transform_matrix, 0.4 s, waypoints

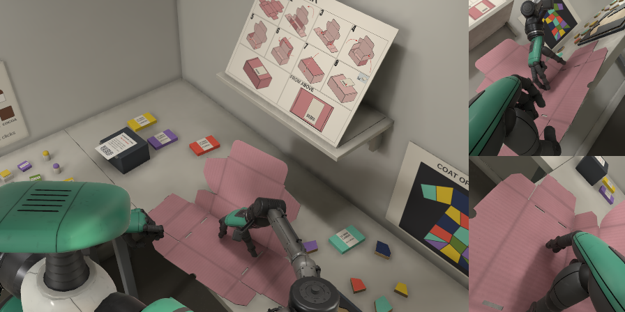R 528 -41 832, 0 -7 -100, 12 99 -7, 96, tips 15 -12 123, 24 105 125, 6 106 125, -10 40 66, -22 39 60. L 376 136 859, 33 -34 -88, -60 65 -48, 18, tips 16 -23 106, 17 -69 106, 6 -43 73, -10 -40 65, -21 -39 59. Base. Camera -201 -534 1972, 60 42 -68, 57 -82 0
right matrix: -0.992 0.122 -0.003 0.528 0.122 0.990 -0.073 -0.041 -0.006 -0.073 -0.997 0.832; gripper: 0.096; thumb: 0.015 -0.012 0.123; index: 0.024 0.105 0.125; middle: 0.006 0.106 0.125; ring: -0.010 0.040 0.066; little: -0.022 0.039 0.060
left matrix: -0.733 -0.596 0.329 0.376 -0.681 0.647 -0.343 0.136 -0.008 -0.476 -0.880 0.859; gripper: 0.018; thumb: 0.016 -0.023 0.106; index: 0.017 -0.069 0.106; middle: 0.006 -0.043 0.073; ring: -0.010 -0.040 0.065; little: -0.021 -0.039 0.059
base: 0.000 0.000 0.000

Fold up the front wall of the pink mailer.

right matrix: -0.992 0.123 -0.004 0.528 0.123 0.990 -0.074 -0.042 -0.005 -0.074 -0.997 0.822; index: 0.024 0.106 0.124; middle: 0.007 0.106 0.125; little: -0.022 0.039 0.059
left matrix: -0.735 -0.588 0.338 0.375 -0.679 0.644 -0.354 0.115 -0.009 -0.490 -0.872 0.852; gripper: 0.022; thumb: 0.016 -0.021 0.107; index: 0.016 -0.073 0.108; middle: 0.006 -0.043 0.074; ring: -0.010 -0.040 0.066
